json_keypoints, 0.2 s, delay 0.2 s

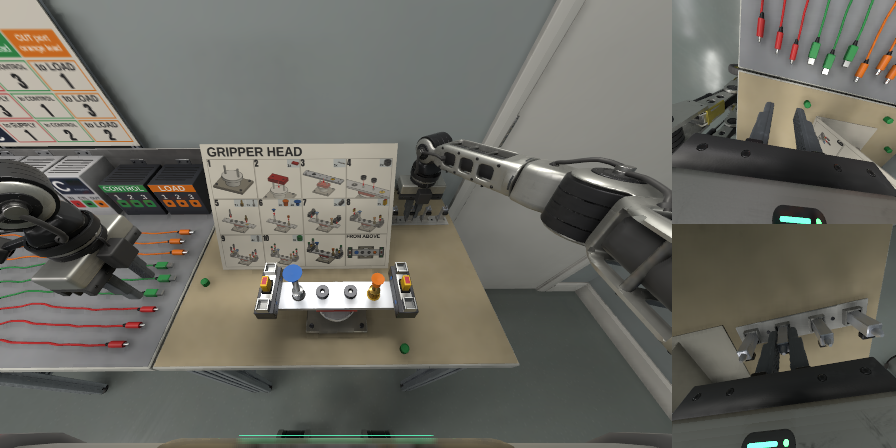R 577 -220 885, 0 0 -100, 1 -100 0, 13. L 301 350 992, 0 0 -100, 100 1 0, 29. Base. Head 0 49. Camera 118 0 1360, 66 0 -75, 0 -100 0
{"right": {"points": [577.8, -220.3, 1005.2, 577.3, -203.5, 885.2, 577.5, -237.0, 885.2]}, "left": {"points": [300.9, 350.0, 1111.7, 325.8, 350.1, 991.8, 276.9, 349.7, 991.6]}, "base": [0.0, 0.0, 0.000], "head": [0.000, 0.851]}

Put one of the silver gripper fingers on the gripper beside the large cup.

{"right": {"points": [577.7, -220.2, 1016.6, 577.4, -210.2, 896.6, 577.5, -230.2, 896.6]}, "head": [0.000, 0.850]}
